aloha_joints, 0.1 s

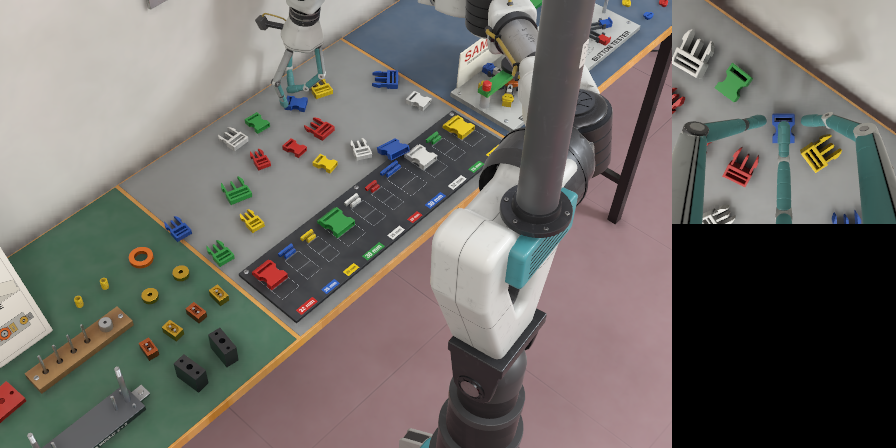R joints 81 47 -85 56 -93 77 -78, 692 -362 31, 11 5 -99, -5 -100 -6, 42, tips 0 -34 199, 28 16 200, 14 -8 183. Torso joints 349. Camera -310 765 1362, 41 -51 -76, -79 -61 -1
[1.421, 0.822, -1.482, 0.982, -1.620, 1.336, -1.369, 0.24, 0.000, -0.034, 0.199, 0.028, 0.016, 0.200, 0.014, -0.008, 0.183, 0.349]

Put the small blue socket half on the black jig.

[1.402, 0.814, -1.484, 0.971, -1.622, 1.315, -1.373, 0.24, 0.000, -0.034, 0.199, 0.029, 0.017, 0.199, 0.013, -0.008, 0.183, 0.349]
